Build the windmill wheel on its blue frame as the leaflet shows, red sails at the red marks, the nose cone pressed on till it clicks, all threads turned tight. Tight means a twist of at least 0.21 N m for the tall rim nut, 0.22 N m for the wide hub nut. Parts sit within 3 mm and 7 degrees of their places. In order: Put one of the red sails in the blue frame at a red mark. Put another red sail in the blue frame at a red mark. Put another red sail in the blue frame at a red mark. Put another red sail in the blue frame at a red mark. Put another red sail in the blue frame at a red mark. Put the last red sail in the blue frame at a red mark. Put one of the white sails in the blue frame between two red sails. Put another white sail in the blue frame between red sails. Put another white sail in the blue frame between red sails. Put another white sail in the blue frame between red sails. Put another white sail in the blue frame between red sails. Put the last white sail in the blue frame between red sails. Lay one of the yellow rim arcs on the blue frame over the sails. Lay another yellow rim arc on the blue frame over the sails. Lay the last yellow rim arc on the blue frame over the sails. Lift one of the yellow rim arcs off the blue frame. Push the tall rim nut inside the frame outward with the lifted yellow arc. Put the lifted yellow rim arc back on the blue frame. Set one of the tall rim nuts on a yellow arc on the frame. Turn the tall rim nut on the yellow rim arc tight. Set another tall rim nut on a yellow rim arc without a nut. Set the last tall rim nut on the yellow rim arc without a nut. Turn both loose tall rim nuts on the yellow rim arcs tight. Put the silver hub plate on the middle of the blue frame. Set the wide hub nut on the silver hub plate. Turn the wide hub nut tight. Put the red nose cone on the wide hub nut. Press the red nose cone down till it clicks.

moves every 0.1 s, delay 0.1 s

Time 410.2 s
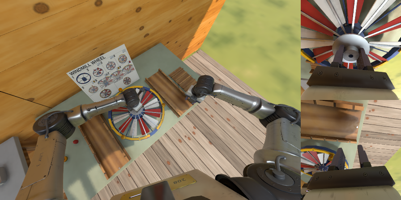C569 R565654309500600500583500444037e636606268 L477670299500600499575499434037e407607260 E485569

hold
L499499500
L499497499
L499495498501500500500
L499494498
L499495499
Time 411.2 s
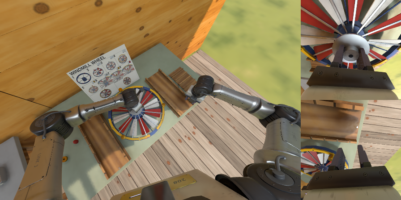C569 R565655309500600500583500444037e636606268 L476668299500600500576500435037e405606260 E485569

L500503500
L501505500500501500500
L501508500
L501510500
L500514500
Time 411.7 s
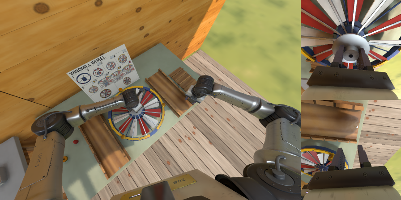C569 R565655309500600500583500444037e636606268 L476670299500600500575500434037e406608260 E485569

L500516500
L499518500
L500517500
L500515500
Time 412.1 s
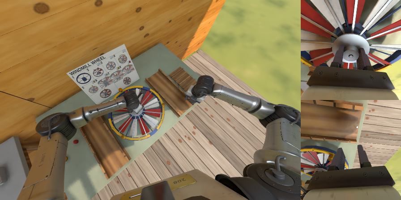C569 R565655309500600500583500444037e636607268 L476677298500600500575500434037e408611259 E485569

L500512500
L500507500
hold
hold
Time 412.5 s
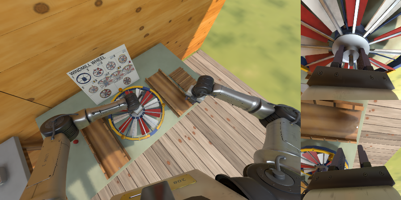C569 R565655309500600500583500444037e636607268 L476681298500600500575500434037e408613258 E485569

L500500500499500500513
hold
L500500500500500500500
hold
hold
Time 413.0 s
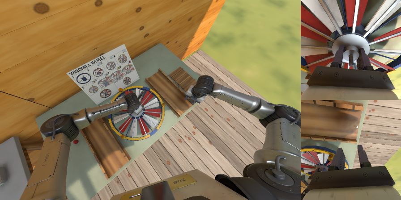C569 R565655309500600500583500444037e636607268 L476681298500600500575500434044e409613258 E485569

hold
L500499500
L500494500
L500486501
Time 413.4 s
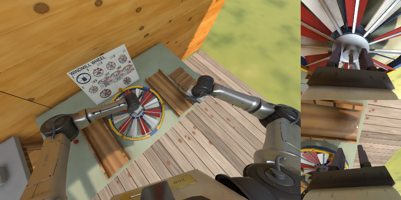C569 R565655309500600500583500444037e636607268 L476680298500600500575500434050e408612258 E485569

L499471501500499500500
L497458500500497500500
L491455495500489500500
L482462489500479500500
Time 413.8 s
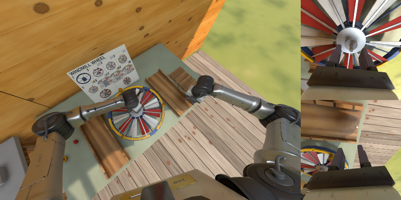C569 R565655309500600500583500444037e636607268 L475666298500600500579500439050e404606259 E485569

L470477480499464500500
L461490474499452500500
L456499470499445500500
L455501470499444500500
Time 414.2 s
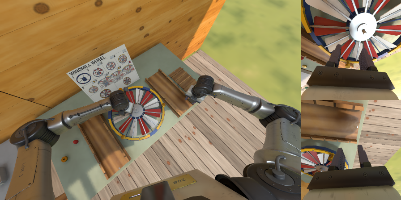C569 R565655309499600500583501444037e636606268 L463659290501600500599499486050e394605251 E485569

L455501470499443501500
L455500470499443501500
L455500470500443501500
L455501470500444500500
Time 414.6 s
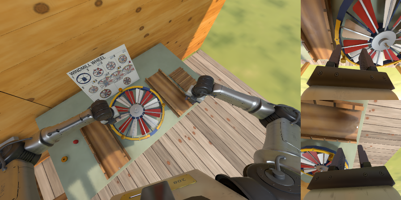C569 R565655309499600500583501444037e636606268 L442659276500600500572500569050e377606227 E485569

L456501471500444500500
L455500470499443500500
L455500470499443500500
L455500470499443500500
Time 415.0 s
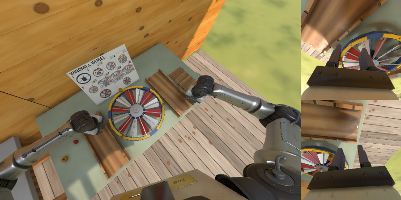C569 R565655309499600500583501444037e636606268 L426659265501600500510500599050e369603211 E485569

L456501471500444501500
L456502471500444501500
L456508471500445500500
L457514472499446500500
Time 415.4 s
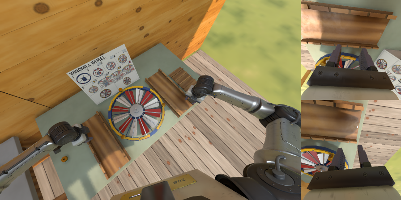C569 R565655309499600500583501444037e636607268 L408660253500600500436500577050e363593191 E485569

L459521473499448500500
L460525474500449500500
L461527474500450500500
L460527473500450500500
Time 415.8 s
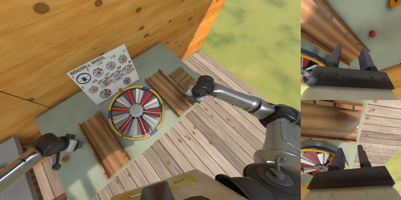C569 R565655309500600500583500444037e636606268 L389670241501600500400501505050e361582177 E485569

L460528473500450501500
L460528473500450501500
L461528474500450500500
L461527474500450500500
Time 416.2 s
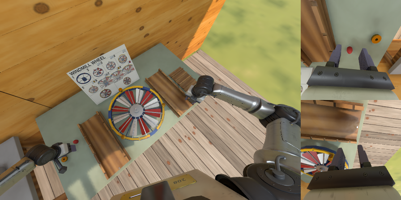C569 R565655309500600500583500444037e636606268 L375681231500600500416500446050e361579173 E485569

L462526475500452500500
L464525476500456500500
L473519482500466500500
L482512488500477501500
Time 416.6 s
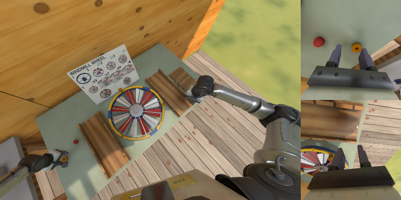C569 R565655309500600500583500444037e636606268 L360691221501600500467500406050e362579172 E485569

L492506494500489501500
hold
L500500500500500500500
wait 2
L501508499
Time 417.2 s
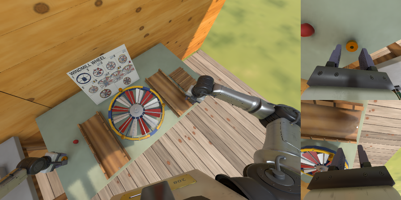C569 R565655309500600500583500444037e636607268 L357693219500600500481500402050e362580171 E485569

L502516498499500500500
L502520498
L501516499e501511507
L500510499
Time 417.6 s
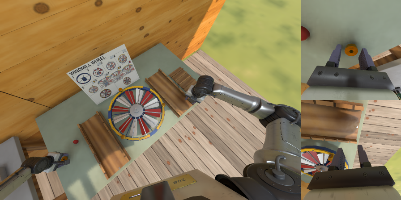C569 R565655309500600500583500444037e636606268 L357699218500600499481499402050e362586173 E485569

hold
hold
hold
L500499501500500500460
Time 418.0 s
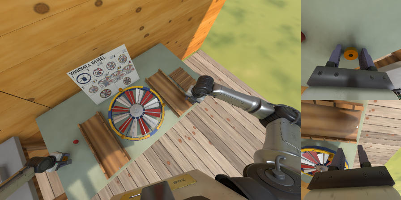C569 R565655309500600500583500444037e636607268 L357701218500600499481499402050e362586174 E485569

L500500501500500500460
L500500500500500500460
hold
hold
L500500500500500500460
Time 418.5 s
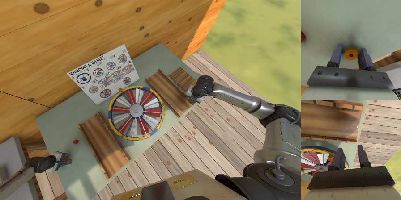C569 R565655309500600500583500444037e636607268 L357701218500600499481499402037e362586174 E485569

L500500500500500500490
L500500500500500500490
L500499501500500500490
L502495502
L505490504
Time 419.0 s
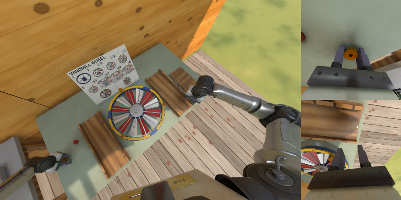C569 R565655309500600500583500444037e636607268 L357701218500600499481499402035e362586174 E485569

L516481511
L527474519
L539468527
L546466531
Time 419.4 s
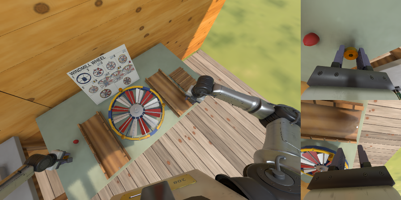C569 R565655309500600500583500444037e636607268 L363694222500600499481499402035e362583173 E485569

L550465534
L550466534
L550466534
L550467534
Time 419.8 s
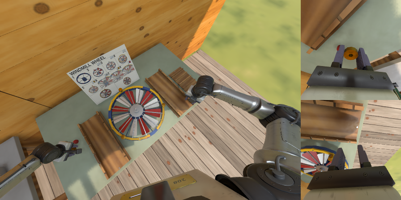C569 R565655309500600500583500444037e636607268 L385678237500600499481499402035e362584177 E485569

L551469534
L552474535
L554483536
L556491537e516542547
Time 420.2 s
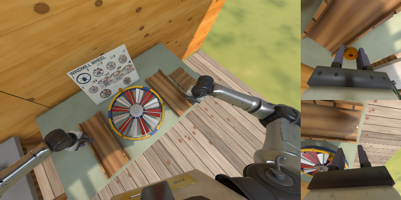C569 R565655309500600500583500444037e636607268 L404667250500600499481499402035e363593185 E485569

L557497538e522542553
L557499539e528541555
L557501539e533538555
L558501539e537533555
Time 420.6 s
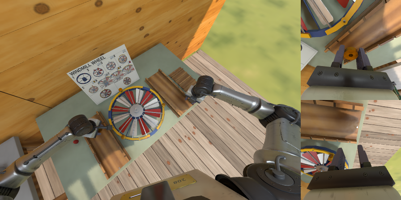C569 R565655309500600500583500444037e636607268 L426665265500600499481499402035e371610206 E485569

L558500539e541528554
L558500538e544523552
L556501538e546518549
L554503537e547514545
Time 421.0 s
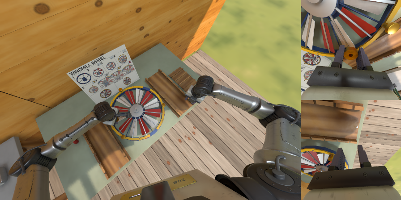C569 R565655309500600500583500444037e636607268 L453665283500600499481499402035e393624233 E485569

L550505534e545511538
L545508529e542508530
L532508521e531505520
L520506513e519502512
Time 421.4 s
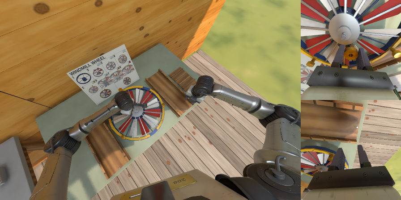C569 R565655309500600500583500444037e636607268 L473668296500600499481499402035e410627247 E485569

L508503506
hold
L500500500
hold
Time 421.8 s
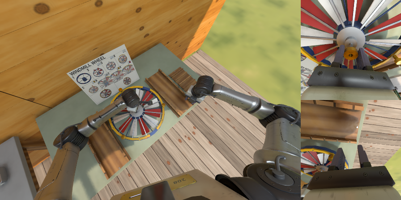C569 R565655309500600500583500444037e636607268 L476669299500600499481499402035e412627248 E485569

L500500500
L500502500500499499500
L500504500
L500506499
L500507500501500500500
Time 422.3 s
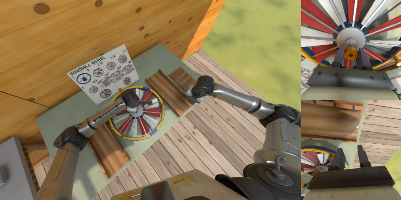C569 R565655309500600500583500444037e636607268 L476670299501600499482499402035e412628248 E485569

L500510500
L500512500
L500511500
L500508500
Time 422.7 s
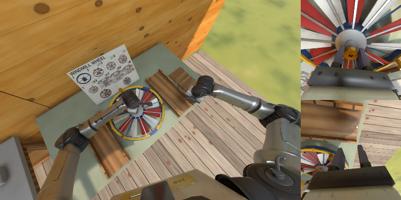C569 R565655309500600500583500444037e636607268 L476674298501600500482500402035e413629246 E485569

L500505500
hold
hold
L500502501500524500500
L500502501500549500500e492483512
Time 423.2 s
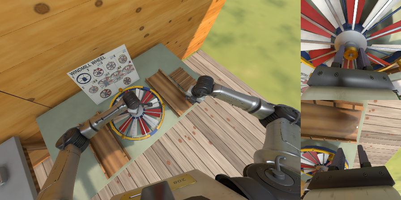C569 R565655309500600500583500444037e636607268 L476676298501600500482500402035e413630246 E485569

L500502501500562500500
L500502501500562500500
L500502501500563500500
L500502501500563499500e494480514
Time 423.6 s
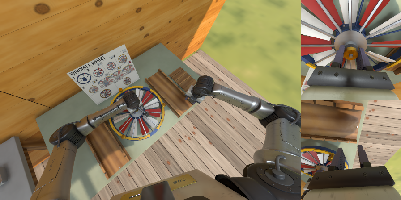C569 R565655309500600500583500444037e636607268 L476676298500600499419500441035e410623251 E485569

L500502501500563499500
L500502501500563499500
L500502501500563500500
L500502501500563499500e498481512
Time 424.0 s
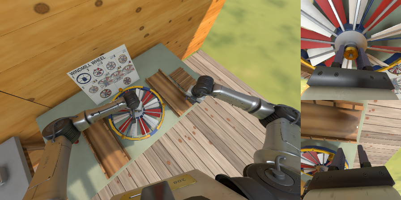C569 R565655309500600500583500444037e636607268 L476676298500600499403500525035e408615256 E485569

L500502501500563499500
L500502501500563499500
L500502501500563500500
L500502501501563500500e501482510
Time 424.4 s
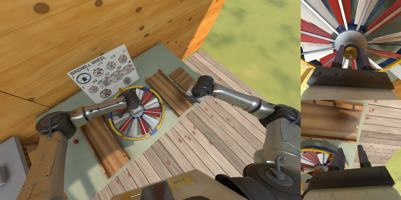C569 R565655309500600500583500444037e636607268 L476676298499600499467501595035e408606261 E485569

L500502501501563499500
L500502502500563500500
L500502502500563500500
L500502502501563500500
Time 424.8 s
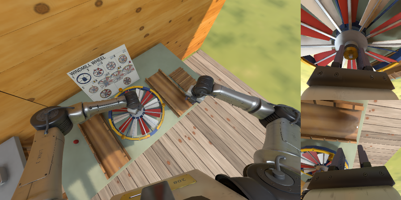C569 R565655309500600500583500444037e636607268 L476676298499600499552501585035e409600265 E485569

L500502502501563499500e504484509
L500502502501563499500
L500502502501563499500
L500502502501563499500
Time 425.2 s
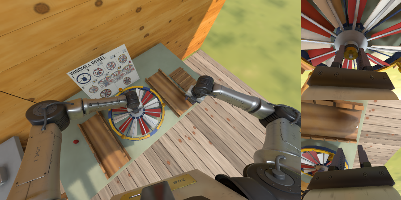C569 R565655309500600500583500444037e636607268 L476676298499600500599501514035e410593268 E485569

L500502502500563500500
L501502502500559500500e506487507
L501501502500538499500
L501501502501516499500
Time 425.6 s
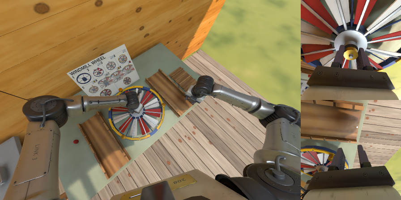C569 R565655309500600500583500444037e636607268 L476676298500600500577500436035e412589271 E485569

hold
hold
L501502502500500500510
L501502502500500500507
hold
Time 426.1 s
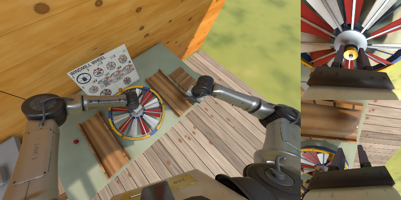C569 R565655309500600500583500444037e636607268 L476676298500600500573500432035e412588271 E485569

hold
hold
L500500500
L499500499500496500500
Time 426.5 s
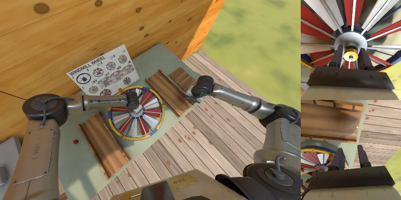C569 R565655309500600500583500444037e636607268 L476677299500600500573500432042e412589271 E485569

L499500500500477500500
L500500500500455500500
L500500499500443500500e497511495
L500500499500441500500
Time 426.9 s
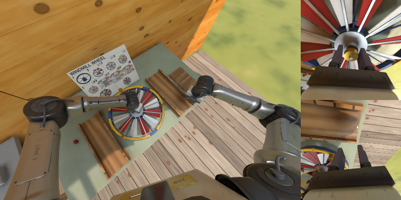C569 R565655309500600500583500444037e636607268 L476677299500600500597500477042e410592269 E485569

L500500500500440501500
L500500500499439501500
L500500500500440500500
L500500500500441500500e497513493
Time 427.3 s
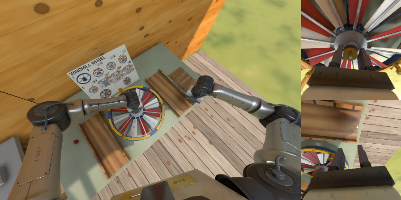C569 R565655309500600500583500444037e636607268 L476677299499600500581501558042e409598266 E485569

L500500500500441500500
L500500501500440501500
L500501500500440501500
L500501500500440500500e499514492
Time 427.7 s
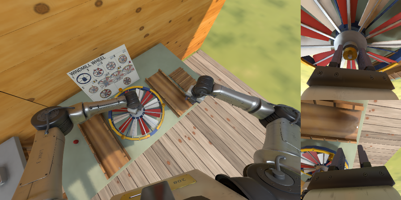C569 R565655309500600500583500444037e636607268 L476676299499600500511501599042e408604263 E485569

L500501499500440500500
L499500500500440500500
L500500500500440500500
L500500500500440500500e501515491
